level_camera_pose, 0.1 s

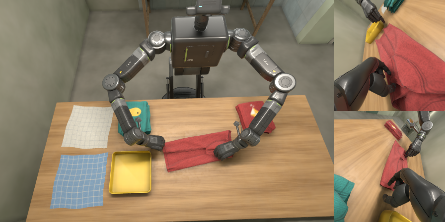R -61 1022 260, 2 100 -7, 100 -1 7, 17, tips 15 25 124, 15 70 125, 6 44 75, -9 40 66, -21 39 60. L 300 1045 209, 4 98 -20, 98 0 18, 17, tips 15 -25 124, 16 -69 125, 7 -44 74, -10 -40 66, -21 -39 60. Base. Camera 1074, -1 91 42, 100 1 0
R485755315502600493600499507017t500500500i500500500m500500500r500500500l500500500 L575761302504598480598500518017t500500500i500500500m500500500r500500500l500500500 B500500500

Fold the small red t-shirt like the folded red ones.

R485755315502600493600498507017 L575761302504598480598500518016t499499500i499501500l501500500
